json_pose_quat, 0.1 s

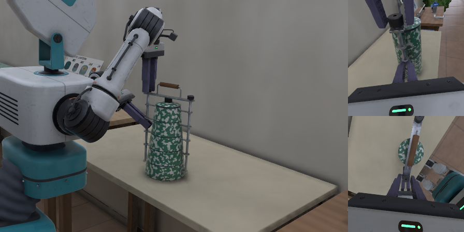R 449 2 313, 0 0 -100, -93 -36 0, 33. L 450 0 176, 38 -73 -57, -89 -46 0, 8. Base. Camera -464 -1113 588, 66 70 -25, 74 -67 6
{"right": {"position": [0.449, 0.002, 0.313], "rotation": [0.001, -0.823, 0.568, 0.001], "gripper": 0.033}, "left": {"position": [0.450, 0.000, 0.176], "rotation": [0.240, 0.756, -0.461, 0.398], "gripper": 0.008}, "base": [0.000, 0.000, 0.000]}

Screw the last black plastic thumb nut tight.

{"right": {"rotation": [0.001, -0.932, 0.363, 0.002]}, "left": {"rotation": [0.240, 0.755, -0.461, 0.399], "gripper": 0.000}}
